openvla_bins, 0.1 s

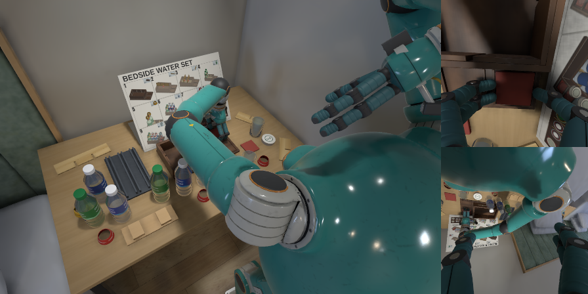R 185 -66 416, -69 41 60, -44 42 -80, 126, tips 0 -75 146, 12 74 147, -12 74 147. L -23 -58 1060, -9 66 75, -54 -66 52, 55, tips 0 37 135, 12 -36 135, -12 -35 135. Base. Camera 775, 9 -66 -75

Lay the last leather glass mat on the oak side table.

128 128 128 128 128 128 255 128 128 128 128 128 128 128 128 128 128 128 128 128 128 128 107 128 126 126 128 130 126 128 130 126 128 128 128
